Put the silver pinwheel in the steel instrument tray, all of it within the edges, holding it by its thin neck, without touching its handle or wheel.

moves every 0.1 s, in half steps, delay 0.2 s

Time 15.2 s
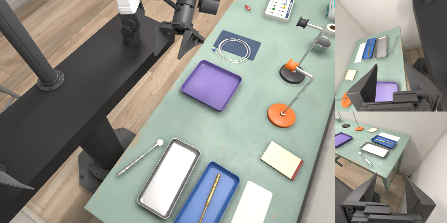C560 R426632267584555495486513402075 L498624365477559423414525545075

hold
L499502496498506494500
L499506490497516484495
L497510480494532470500
L498514469488546453497
L500520462485560439500
L501528460482568430496
L502532457479574427500
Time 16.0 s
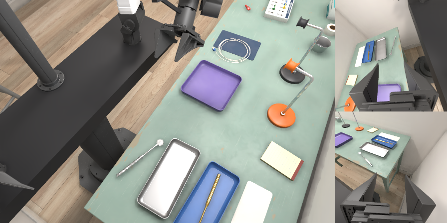C560 R426632267584555495486513402075 L497625363473559424422532553067

L502538457476576424497
L502540457473578422500
L500542458471578423496
L502544457469580424500
L505546458468580426497
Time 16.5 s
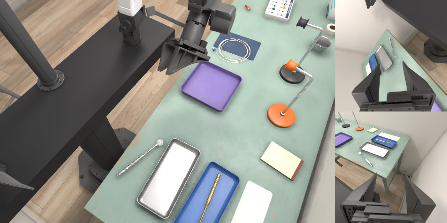C560 R426632267584555495486513402075 L495629354464562430466561572060

L506546458466582427500
L505546460464582428496
L505546460464584428500
L506546458463584430497
L508548457461584431500
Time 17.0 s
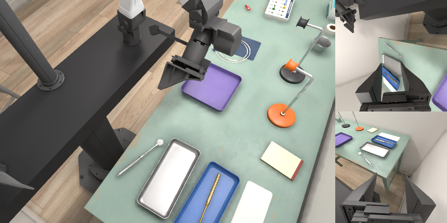C560 R426632267584555495486513402075 L494635345458565437526575561049

L510548454460586433496
L508550455458586434500
L510550454457586437497
L510552454455588437500
L509554452453588438497
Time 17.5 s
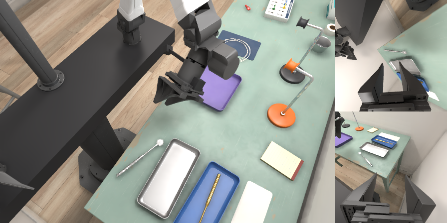C560 R426632267584555495486513402075 L493642338454569444569568525042

L511554452451590439500
L510554450452590440497
L512552449453586444500
L511548452455580448500
L511542458459570455500
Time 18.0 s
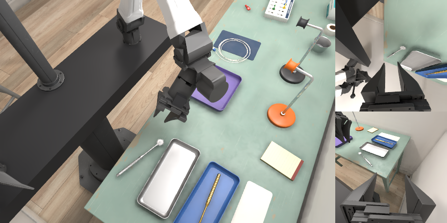C560 R426632267584555495486513402075 L492651329449572452586538466033

L512534466466558463500
L512524473473544471500
L512516479480530479500
hold
hold
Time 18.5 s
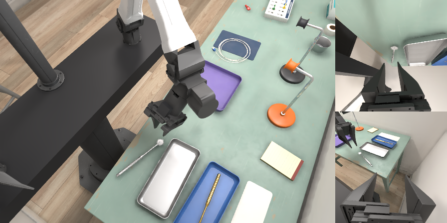C560 R426632267584555495486513402075 L492658323448574457572511432033

hold
hold
L502504495498504494489
L488510483
L472518467498506494500
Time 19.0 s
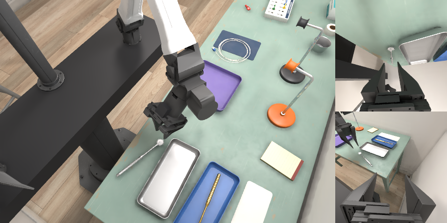C560 R426632267584555495486513402075 L493659321448574457566502425033

L456530454
L454538446497504497500
L464540451
L476540460
L488530470
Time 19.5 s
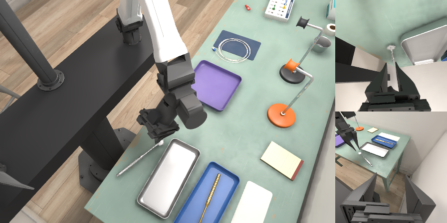C560 R426632267584555495486513402075 L486663317447575459562501421022

L497522480
hold
L506508492499496498500
L505504496
hold
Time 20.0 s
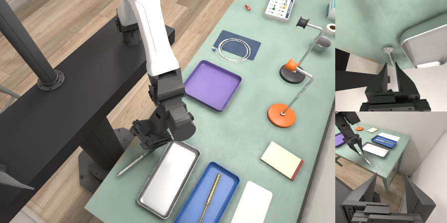C560 R426632267584555495486513402075 L482668312447574458561499421022

L504504499
L502512499502496499500
L502522499
L502528499502494499500
L504526499
L505520496
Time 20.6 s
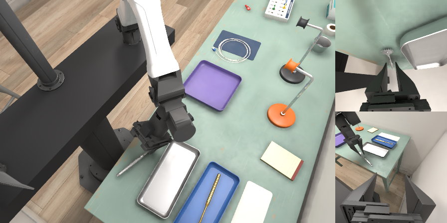C560 R426632267584555495486513402075 L482670312448574458562500422022

L505516496
L505512496
hold
L505510496499498498478
hold
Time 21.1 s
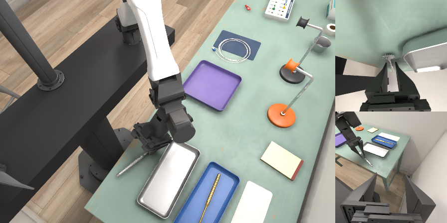C560 R426632267584555495486513402075 L482672312448574458563501423022

hold
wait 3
L504494499
L504474499
L505448496501492497500
L512426492501484497500
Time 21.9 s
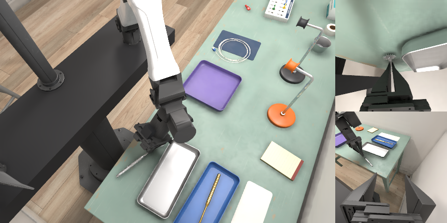C560 R426632267584555495486513402075 L483672312448574457564500423004

L531420481502472499500
L555430470504460501500
L579460458505450502500
L594490453505446502500
L591516456506452504500
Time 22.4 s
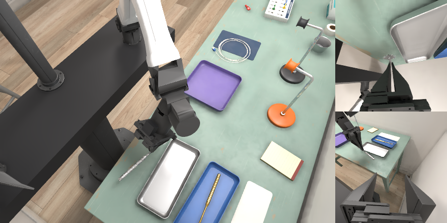C560 R426632267584555495486513402075 L488660308454574450572497430004

L577530459505462502500
L555526468
L535520477
L518510485498492501500
hold
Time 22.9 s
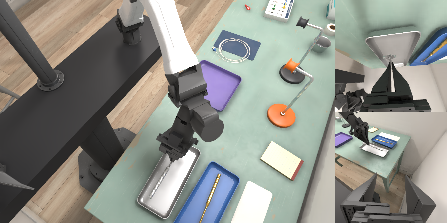C560 R426632267584555495486513402075 L502662301466575443586500449004

hold
hold
L504522494
L507542495497496499500
L505552496
L507548495
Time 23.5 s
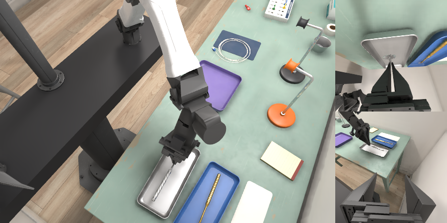C560 R426632267584555495486513402075 L503663300467575442587501450004

L507530489
L509518489495498498500
hold
L504510499
hold
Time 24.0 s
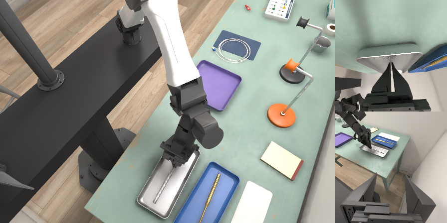C560 R426632267584555495486513402075 L503671300467574442587500451004

hold
L503508503502498499515
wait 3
L501500504
L502482506
L506452511504498499527
L511418519
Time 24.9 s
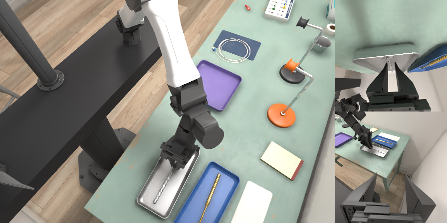C560 R426632267584555495486513402075 L504671299467574441587499451019

L519394531502498499535
L523388549
L523400562507500502510
L518416566
L508440559
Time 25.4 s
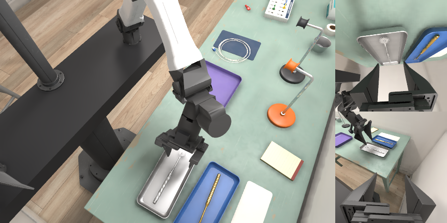C560 R426632267584555495486513402075 L507657301470573439588497453065

L499466545
hold
hold
hold
hold
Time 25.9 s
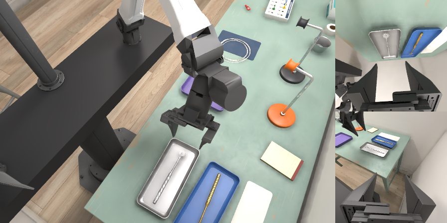C560 R426632267584555495486513402075 L511645309470574440588498453075

hold
hold
hold
hold
hold
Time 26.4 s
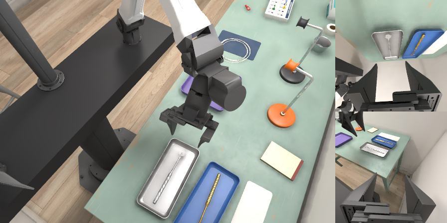C560 R426632267584555495486513402075 L510645311469575442588500453075

hold
hold
hold
hold
hold
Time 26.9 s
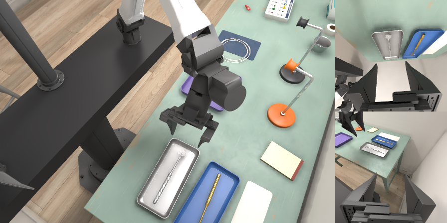C560 R426632267584555495486513402075 L510645311469575442588500453075

done
